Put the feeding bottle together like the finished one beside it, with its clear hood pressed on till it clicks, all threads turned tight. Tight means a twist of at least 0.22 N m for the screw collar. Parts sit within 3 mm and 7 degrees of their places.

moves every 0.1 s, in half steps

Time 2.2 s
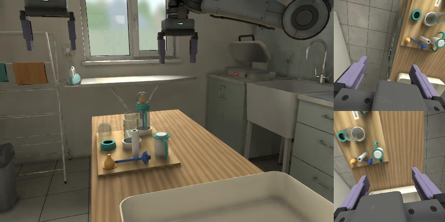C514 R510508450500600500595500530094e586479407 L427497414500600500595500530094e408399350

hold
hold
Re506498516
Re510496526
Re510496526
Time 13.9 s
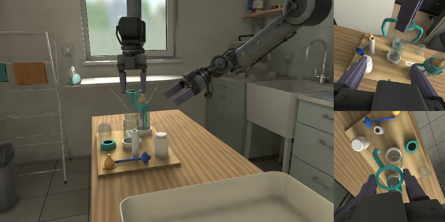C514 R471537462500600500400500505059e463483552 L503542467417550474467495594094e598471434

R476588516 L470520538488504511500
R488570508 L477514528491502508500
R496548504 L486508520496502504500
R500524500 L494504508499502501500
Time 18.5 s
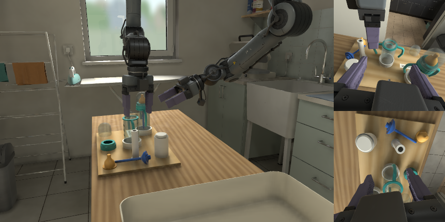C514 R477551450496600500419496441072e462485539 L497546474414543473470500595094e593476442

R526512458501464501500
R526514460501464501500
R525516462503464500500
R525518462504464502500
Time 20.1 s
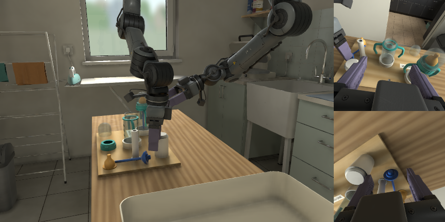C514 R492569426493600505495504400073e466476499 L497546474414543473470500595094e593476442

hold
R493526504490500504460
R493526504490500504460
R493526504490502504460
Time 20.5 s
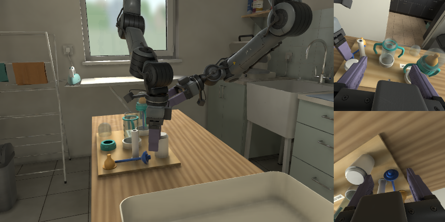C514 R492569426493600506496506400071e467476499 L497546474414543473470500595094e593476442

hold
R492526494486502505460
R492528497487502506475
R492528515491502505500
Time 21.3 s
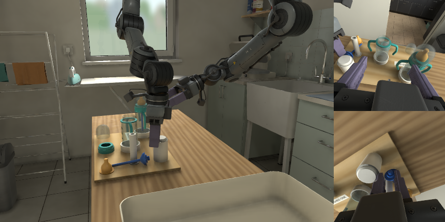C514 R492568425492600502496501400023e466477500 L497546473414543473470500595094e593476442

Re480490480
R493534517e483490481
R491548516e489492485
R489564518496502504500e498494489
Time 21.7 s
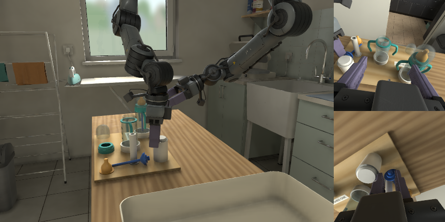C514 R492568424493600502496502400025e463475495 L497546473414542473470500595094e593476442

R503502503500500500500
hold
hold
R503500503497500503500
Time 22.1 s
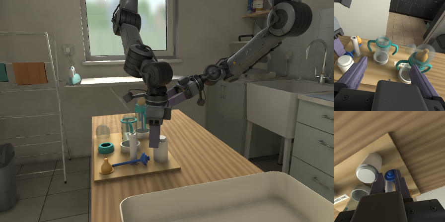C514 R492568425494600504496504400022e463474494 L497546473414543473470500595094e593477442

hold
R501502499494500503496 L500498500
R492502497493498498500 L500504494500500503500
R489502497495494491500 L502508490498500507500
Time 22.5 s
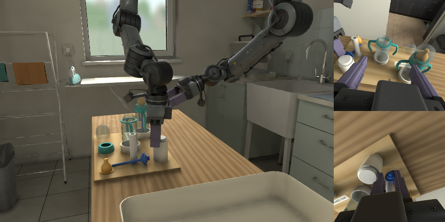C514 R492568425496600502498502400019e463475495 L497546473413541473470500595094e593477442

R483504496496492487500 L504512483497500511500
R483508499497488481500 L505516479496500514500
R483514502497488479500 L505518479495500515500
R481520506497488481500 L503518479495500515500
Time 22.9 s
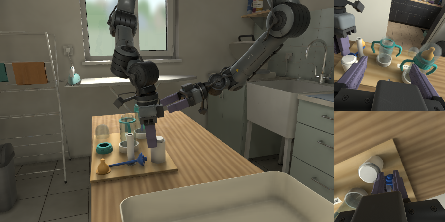C514 R490568423511599500506499400018e459475496 L498549468409531472470500596094e592477444

R484524512498490486500 L501514483497500511500e505504520
R492526515499494490500 L506510492498502507500e510502518
R496526517 L506506497e508502509
hold
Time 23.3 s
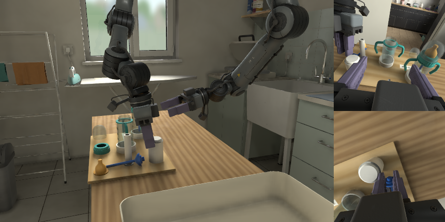C514 R489569423518598500510498401018e457474496 L499551466408526472471500596094e593478448

hold
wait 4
L501502507
hold
hold
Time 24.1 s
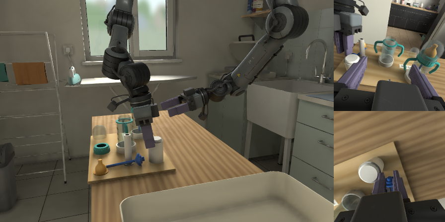C514 R489569423518598500510498401018e457474496 L499551466408526472471500596094e593478448

hold
R500526524500498503500
R505526530
R509524537
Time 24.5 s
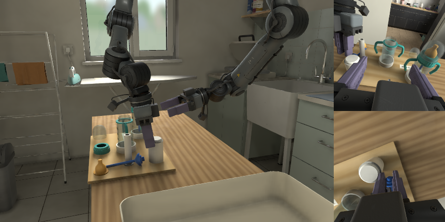C514 R489569424517599499511497401018e457475497 L499551466408526472471500596094e593478448

R516524545
R513524539
R511522530
R512520532
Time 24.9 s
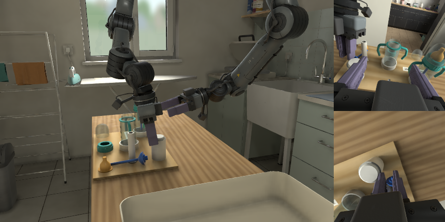C514 R492569428517599499511497401018e457477501 L499551466408526472471500596094e593478448

R516514536
R504504526
R492490509
R487480504
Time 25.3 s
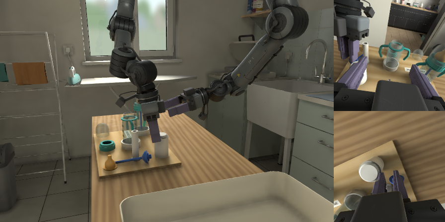C514 R493567433517599500511498401018e457479505 L499551467408526472471500596094e593478448

R480478502
R472486501
R470492503
R480496502
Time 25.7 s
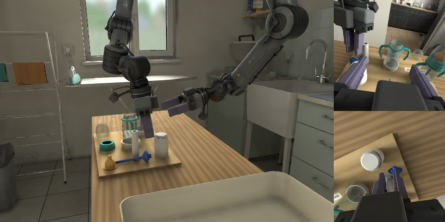C514 R487564433516599500511498401018e454479507 L499551467408526472471500596094e593478448

hold
hold
R506512486500502500503 L497494505502498496500
R511524474501506499500 L492488515503496489500
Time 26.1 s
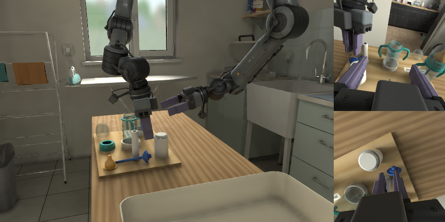C514 R488566431517599500510498400018e454479506 L498550468409529472470500595094e594478448

R511532477501506499500 L490482522504494483500
R508536491501504499500 L490478528505494482500
R504526502 L490482528507496483500
L492486518505498488500
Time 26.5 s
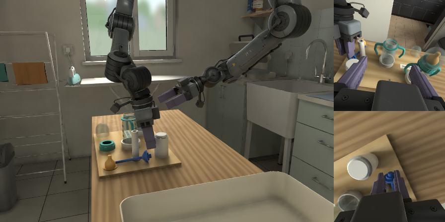C514 R489572429518598501507499400021e457477501 L496546473414541470467500594094e595478447

L495492507
hold
hold
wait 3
L500500497
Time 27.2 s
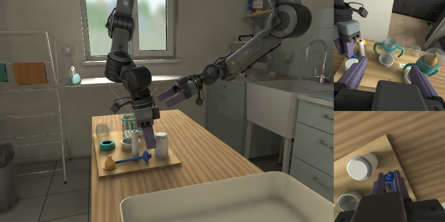C514 R489572429518598500507499400021e456477501 L496546474415542470467500594094e595477446

L499500496
hold
hold
hold
R503514500
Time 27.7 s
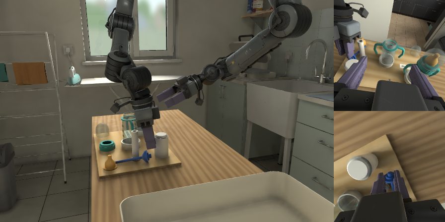C514 R489572429517598500507499400021e456477501 L496546473415542470467500594094e595477446

R504528499
R506534500
R506534500
R504528502
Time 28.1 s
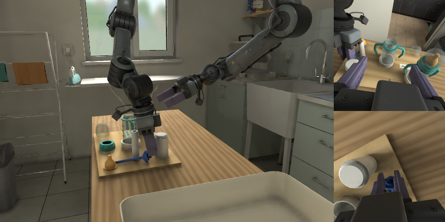C514 R490579429518598501507499400021e459475497 L496546473415542470467500594094e595477446

R503518500
R501508499
hold
hold
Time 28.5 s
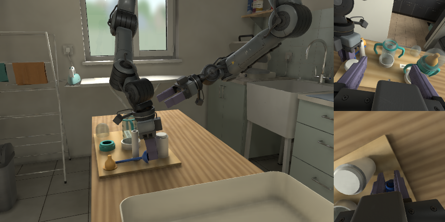C514 R491581429518598500507499400021e460474495 L496546473415542470467500594094e595477446

hold
R499502501500502500488
hold
R500500500
hold
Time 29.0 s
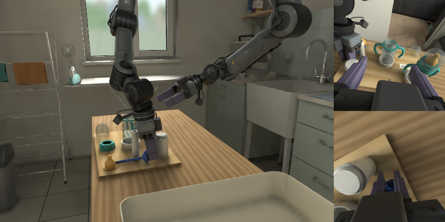C514 R491581429518598500506499400021e460475496 L496546473415542470467500594094e595477446

hold
hold
R500496500
R500482500500500500496
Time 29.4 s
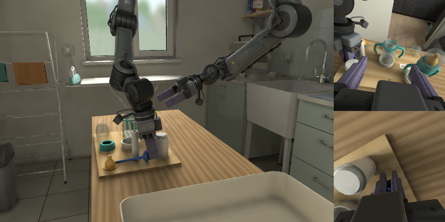C514 R491581429518598500506499400012e460475496 L496546473415542470467500594094e595477446

R500464500
R503438500
R503416500e494516538
R501412499496504496500e502518544
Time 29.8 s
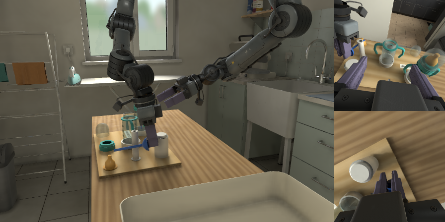C514 R491568429517598500506499400012e457478503 L496546473415542470467500594094e595477446

R500420497491510490500
R502434496485518486500
R502442496481522482500
R500446500480524478500
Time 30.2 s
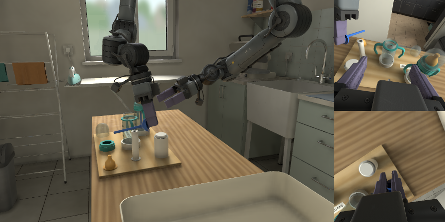C514 R491552428526596487493488401012e457482515 L496546473415542470467500594094e595477446

R494448505479524476500
R492452512479524476500
R489454518480522475500
R485458522480522475500
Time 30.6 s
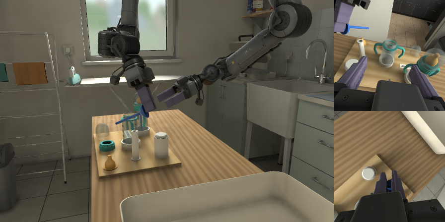C514 R490541431538586467473476407012e458484531 L496546473415542470467500594094e595477446

R482460524482522473500e513502577
R481460527483520472500e516498572
R481462527483518472500
R480462529482518471500
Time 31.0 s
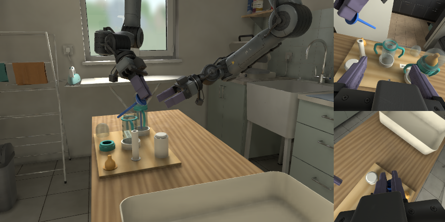C514 R485532437548572449454472416012e460484547 L496546473415542470467500594094e595477446

R478464533482518471500
R477466534483518469500
R477466531483516469500
R476468533483514469500
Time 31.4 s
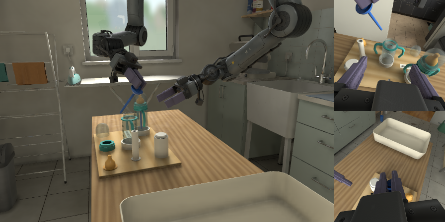C514 R480524444554552434437474427012e463481560 L496546473415542470467500594094e595477446

R474470534485514468500
R474472537485514468500
R474474537483512466500e515490529
R474478540483510466500
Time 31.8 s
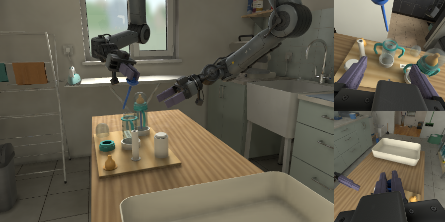C514 R474518452557530424425483436012e465478569 L496546473415542470467500594094e595477446

R472482538485508465500
R474494537486508467500
R476506533486506469500
R486514520489504475500
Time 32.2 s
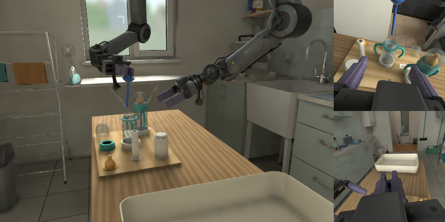C514 R469516460557507418418496442012e465477571 L496546473415542470467500594094e595477446

R493518507492504485500e482502492
R499514501496502493500
hold
hold
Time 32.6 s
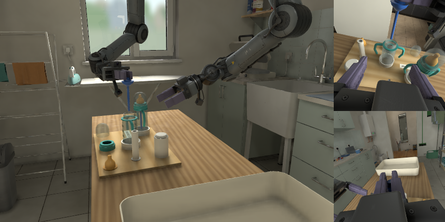C514 R468519461556499417417500444012e462477570 L496546473415542470467500594094e595477446

hold
R499512501
R497528503
R499550501
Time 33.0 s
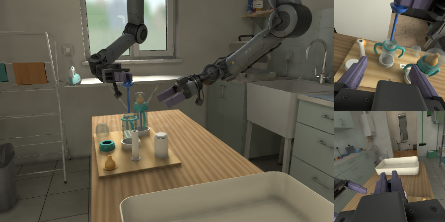C514 R467522462556500417417500444012e461477569 L496546473415542470467500594094e595477446

R500566500
R500574500
R500576500
R500568500
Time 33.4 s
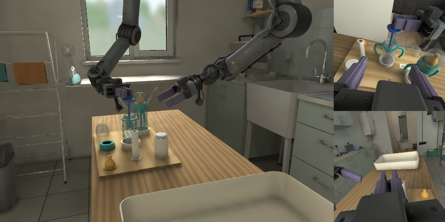C514 R468537462556499417417500444012e453480560 L496546473415542470467500594094e595477446

R500558500
R500540500
R500524500
R500516500
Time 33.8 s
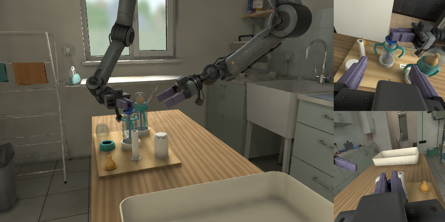C514 R467547462556499417417500444012e448481551 L496546473415542470467500594094e595477446

R499514501
hold
hold
hold
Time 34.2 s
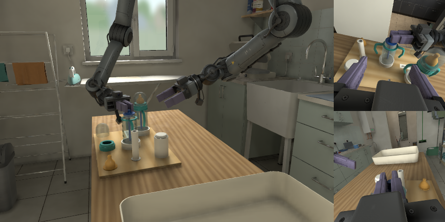C514 R467549462556500417417500444012e446481549 L496546473415542470467500594094e595477446

R501500499500500500533
hold
R500500500
hold
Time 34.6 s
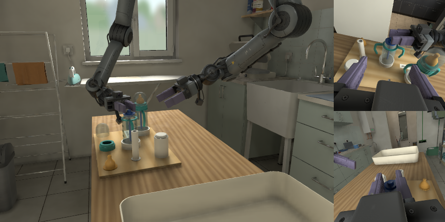C514 R467549462556500417417500444035e446481549 L496546473415542470467500594094e595477446

hold
hold
R500500503
R491500514
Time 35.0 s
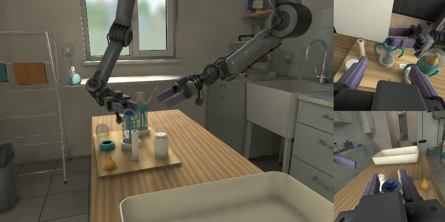C514 R467549462556500417417500444045e446481549 L496546473415542470467500594094e595477446

R480500529
R474500537503500500500
R476498533508500503500
R480490507518500508500
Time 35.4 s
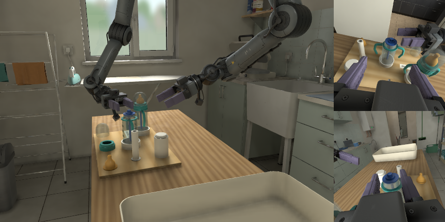C514 R462548469556505418417501444045e445479555 L496546473415542470467500594094e595477446

R481482485528500513500
R483478466532500515500
R488482457535502515500
R493486450535504515500
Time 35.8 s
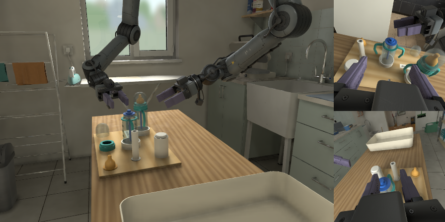C514 R459544461554531422417506445045e453478565 L496546473415542470467500594094e595477446

R496492450532504515500
R497496449532502515500
R499502448533502516500
R499508448533504516500
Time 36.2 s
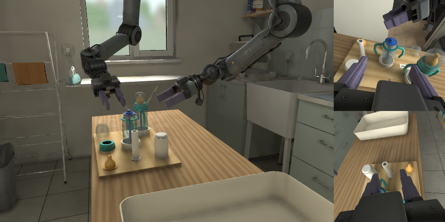C514 R458544450547555431415510449045e455480561 L496546473415542470467500594094e595477446

R501514451533504516500
R500520452533504516500
R498522453532504517500
R500526455533504519500
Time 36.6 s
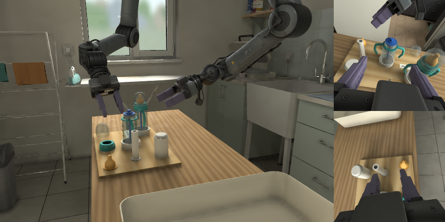C514 R458548439537576446412511454045e453482550 L496546473415542470467500594094e595477446

R498530456533506519500
R498532459532506517500
R498536462532506517500
R499538463533506519500
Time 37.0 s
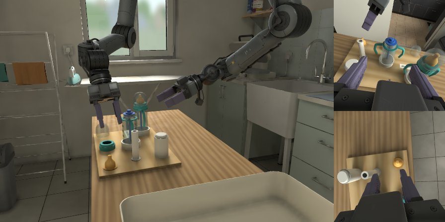C514 R458556430524591465408509461045e452483534 L496546473415542470467500594094e595477446

R501540465533506519500
R499542466530506519500
R497542470530506519500
R498544477530506519500
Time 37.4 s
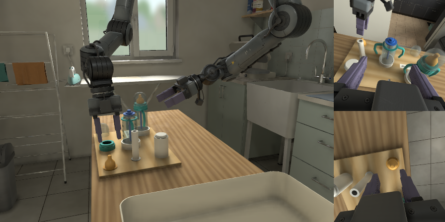C514 R458565423509599487406505467045e452481514 L496546473415542470467500594094e595477446

R498544483527506519500
R498538491519504515500
R497530497511502509500
R499518501
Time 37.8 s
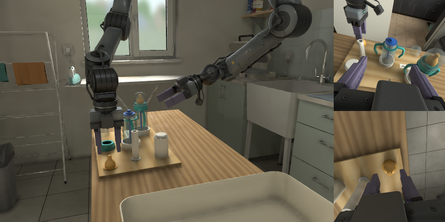C514 R457573421500600500405500470045e453475499 L496546473415542470467500594094e595477446

hold
R500500500
hold
R500502500
R500516500
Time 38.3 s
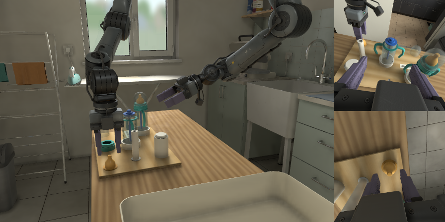C514 R457574421500600500405500470045e453475499 L496546473415542470467500594094e595477446

R500532500
R501542499
R500546500
R500534500
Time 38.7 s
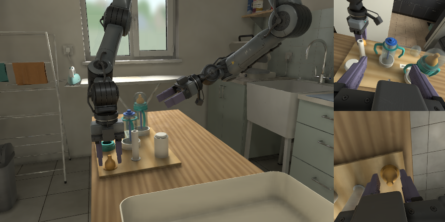C514 R457583421500600500405500470045e455471491 L496546473415542470467500594094e595477446

R500520500
R500510500
hold
hold
R500500500500500500497
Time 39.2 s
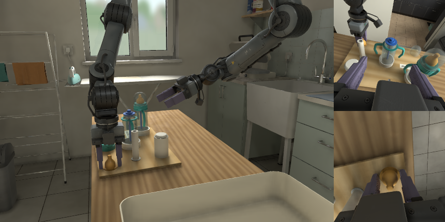C514 R457585421500600500405500470045e457469487 L496546473415542470467500594094e595477446

hold
hold
hold
R500500500500500500497
hold
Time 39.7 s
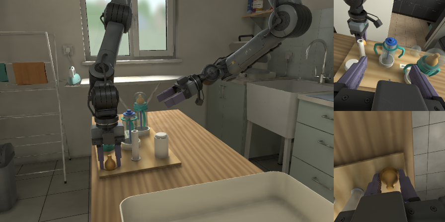C514 R457585421500600500405500470040e457469487 L496546473415542470467500594094e595477446

R500500500500500500497
hold
R500500500500500500497
hold
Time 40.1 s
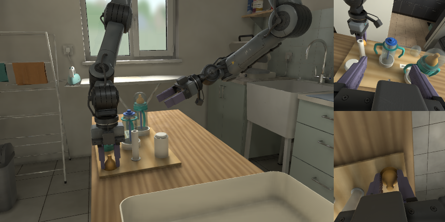C514 R457585421500600500405500470034e457469487 L496546473415542470467500594094e595477446

R500500500500500500497
hold
R500500500500500500497
hold
R500498500500500500497
